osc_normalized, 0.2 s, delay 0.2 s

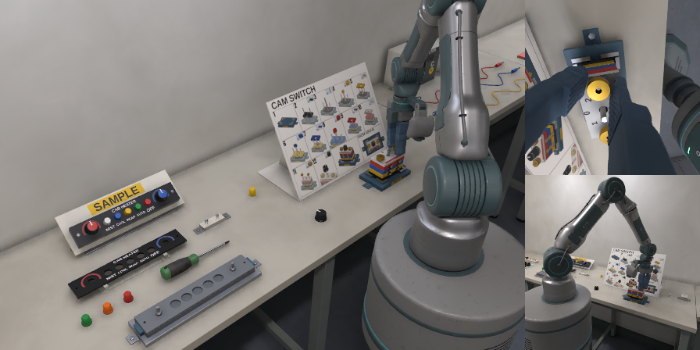R 430 -252 92, -13 3 -99, -95 27 13, 29. Base. Camera -475 775 956, 69 -42 -59, -52 -86 0

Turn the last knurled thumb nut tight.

[0.017, -0.033, 0.001, 0.002, 0.005, 0.719, 0.36, 0.000, 0.000, 0.000]
